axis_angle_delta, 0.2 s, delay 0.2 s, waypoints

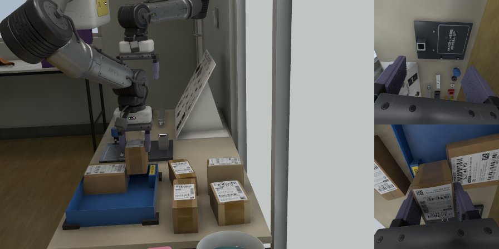R 194 -338 113, 0 0 -100, -100 0 0, 54. L 198 -139 268, 0 -3 -100, -99 15 0, 94. Base. Camera 319 -1421 496, 1 96 -29, 100 -3 -5

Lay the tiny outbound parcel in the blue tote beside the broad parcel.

right position: 0.0 0.0 -2.5; rotation: -0.07 0.01 -1.00 0.7; gripper: 5.0
left position: 0.0 0.0 0.0
base: 0.0 0.0 0.0
